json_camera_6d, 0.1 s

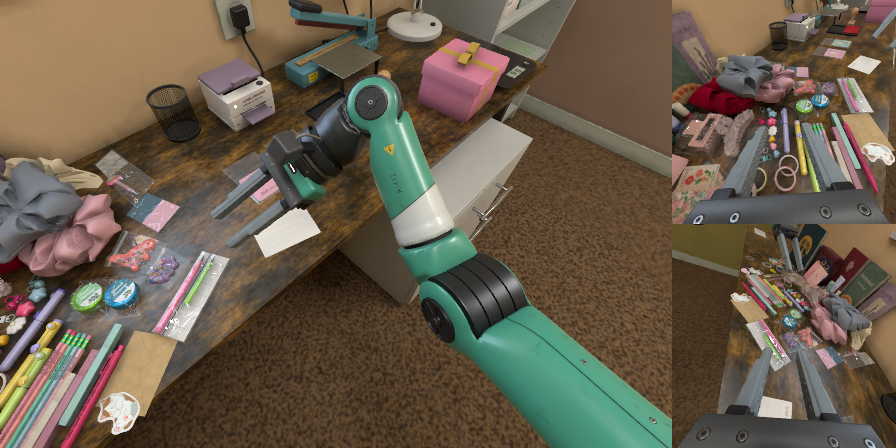R -146 2 433, -79 55 28, -52 -83 19, 35. L -447 146 345, 17 -33 93, 98 17 -12, 50. Base. Camera 466, 0 -57 -82
{"right": {"position": [-0.146, 0.002, 0.433], "rotation": [-0.342, -0.004, -0.940, -0.516, -0.835, 0.192], "gripper": 0.035}, "left": {"position": [-0.447, 0.146, 0.345], "rotation": [0.116, -0.930, -0.349, 0.979, 0.167, -0.120], "gripper": 0.050}, "base": [0.000, 0.000, 0.000]}

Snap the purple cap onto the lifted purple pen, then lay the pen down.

{"done": true}
